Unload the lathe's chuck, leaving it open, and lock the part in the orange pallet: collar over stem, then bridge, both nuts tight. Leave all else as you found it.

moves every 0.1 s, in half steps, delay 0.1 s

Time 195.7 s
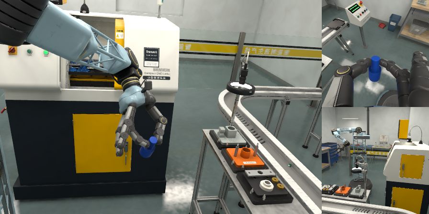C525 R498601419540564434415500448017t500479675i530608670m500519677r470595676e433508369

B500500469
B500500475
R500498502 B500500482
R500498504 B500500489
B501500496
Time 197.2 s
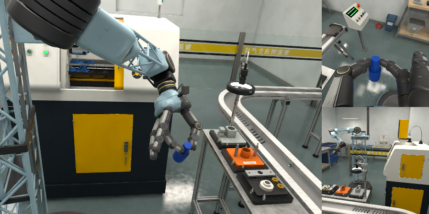C525 R531601420534564431410500456017t500479675i530608670m500519677r470595676e460508375

B574500501
B571500501
B567500501
B561500501
B554500500
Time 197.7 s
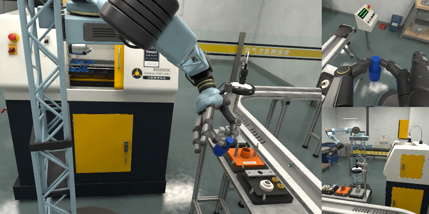C525 R564601432534564431410500456017t500479675i530608670m500519677r470595676e493508386

B544500500
B534500500
B524500500
B513500500
hold
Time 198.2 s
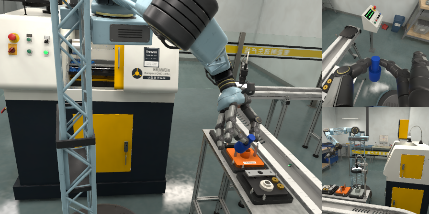C525 R579601437534564431410500456017t500479675i530608670m500519677r470595676e508508392

hold
R511514539498488494500
R528532582495474490500
R538544611493468488500e584546548
R536542610493468486500e582548554
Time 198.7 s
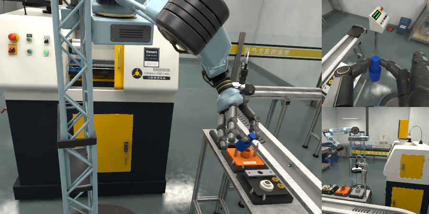C525 R583605447544561434416502446017t500479675i530608670m500519677r470595676e514510395

R534540606493468486500e578546554
R534542604495466486500
R536542606495466486500
R536542606495466486500
R536540604493468486500
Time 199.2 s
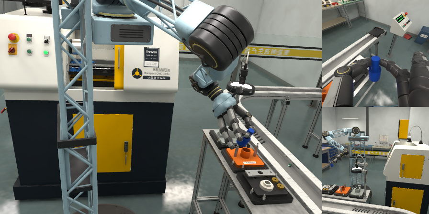C525 R592615474567551446434507425017t500479675i530608670m500519677r470595676e534521410

R536542604495468486500
R536542604495468486500
R536542604495466488500e552534572
R536542604493466488500
R538540601493466488500
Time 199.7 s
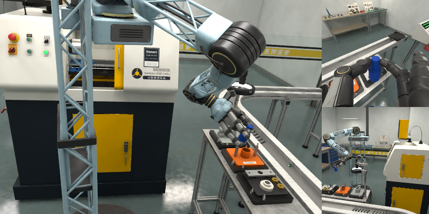C525 R603627503586539467461508408017t500479675i530608670m500519677r470595676e553532433

R538542601495466486500
R538540601495468486500
R533538592495470488500e542514581
R530532582495474490500e544500583
R530532578495474492500e545492589
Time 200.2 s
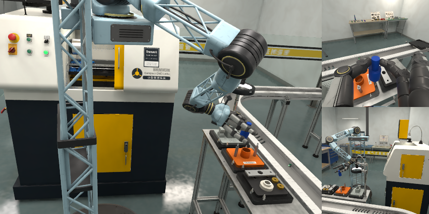C525 R611635525595528487485506401017t500479675i530608670m500519677r470595676e562537449

R535534586495472490500e537504589
R539542585495470490500
R545550567495472490500
R545556541495476492500e515514565
R542562519496482494500e515512569
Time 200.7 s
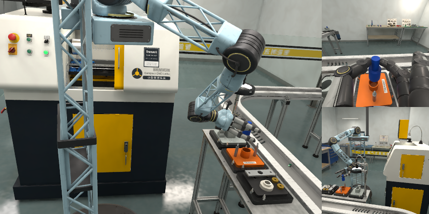C525 R622647545598518510510502401017t500479675i530608670m500519677r470595676e570541473

R531564508498488496500e511514565
R516562503e504522558
R504550498e502520552
R498534498e505506546
R498518500e504500530
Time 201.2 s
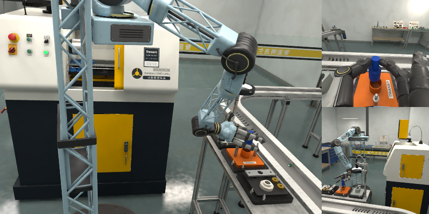C525 R626661546597516516516501401017t500479675i530608670m500519677r470595676e572545488

hold
hold
hold
hold
R500500500
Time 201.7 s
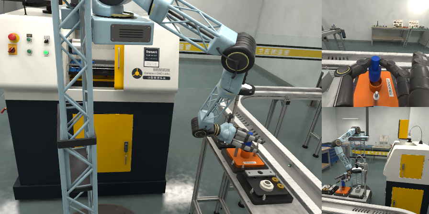C525 R626662547597517515515501401017t500479675i530608670m500519677r470595676e572545490

hold
Re503496508
Re508488527
Re513480545
Re514478555
Re512480555
